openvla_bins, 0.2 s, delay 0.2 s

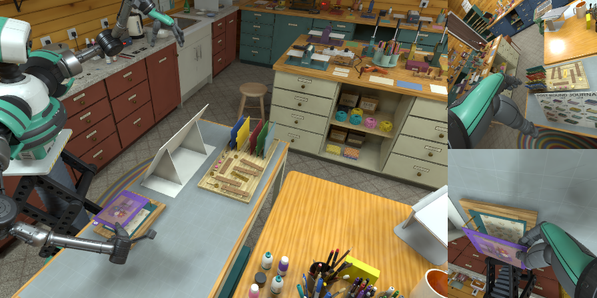R -390 286 1063, -50 -50 71, 1 82 58, 0, tips 15 40 124, 23 56 125, 6 55 125, -10 43 56, -22 42 51. L -235 -435 1195, -1 79 61, -100 4 -7, 96, tips 15 12 123, 21 -106 124, 4 -106 125, -13 -107 122, -28 -104 102. Base. Camera 977, 1 -79 -61

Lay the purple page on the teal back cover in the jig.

129 129 130 128 128 128 0 128 128 128 128 128 128 128 128 128 128 128 128 128 128 128 128 128 128 128 128 128 255 128 128 128 128 128 128 128 128 128 128 128 128 128 128 128 128 128 128
